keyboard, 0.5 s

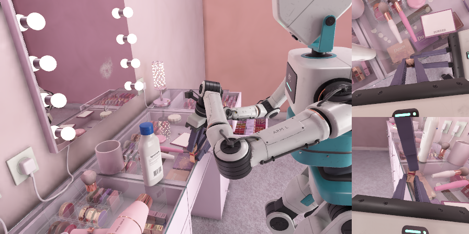R 32 559 882, -57 35 -74, -79 0 61, 23. L 23 508 872, -27 94 21, 62 0 79, 23. Camera 1401, -3 40 92, 100 9 0

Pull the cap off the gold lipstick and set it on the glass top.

R> w1 x22 L> r28 x23
